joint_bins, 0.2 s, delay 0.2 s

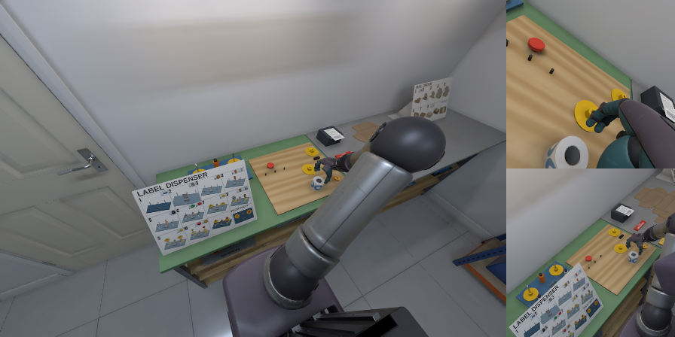R joints 72 39 14 99 48 29 -96, 389 -400 104, 0 0 -100, 99 -13 0, 68, tips 15 5 125, 24 88 125, 6 88 125, -10 40 66, -21 39 60. Torso joints 699. Base. Camera 14 122 763, 62 -25 -75, -37 -93 0

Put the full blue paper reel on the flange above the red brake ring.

131 133 131 129 131 123 122 182 128 128 128 128 128 128 128 128 128 128 128 128 128 128 128 128 128 128 128
